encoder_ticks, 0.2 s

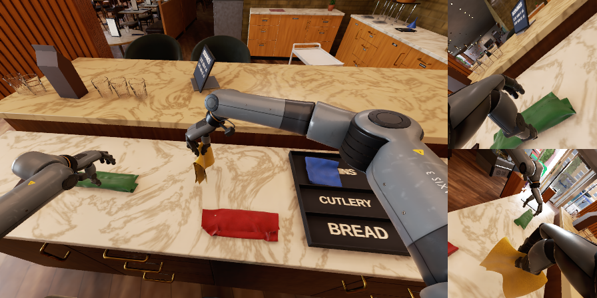R joints 85 25 -79 73 115 -53 -43, 566 140 170, -1 1 -100, -15 99 1, 0, tips 17 36 124, 24 51 125, 6 53 125, -13 48 121. L joints -22 68 5 111 53 -39 18, 494 498 99, 11 1 -99, -99 -1 -11, 75, tips 17 -1 124, 28 -92 125, 6 -93 124, -17 -93 121. Torso joints 808. Base. Head 6 46. Camera 130 8 644, 69 7 -72, 10 -100 0
3015,2327,1147,2883,3355,1449,1555,0,17,36,124,24,51,125,6,53,125,-13,48,121,1793,2826,2106,3311,2650,1600,2256,75,17,-1,124,28,-92,125,6,-93,124,-17,-93,121,808,0,0,2048,2112,2569

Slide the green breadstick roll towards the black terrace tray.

3015,2327,1147,2883,3355,1449,1555,0,21,67,110,22,32,116,6,42,119,-12,48,121,1808,2855,2101,3269,2713,1596,2212,75,16,-1,124,28,-92,125,6,-93,124,-17,-92,121,808,0,0,2048,2112,2569
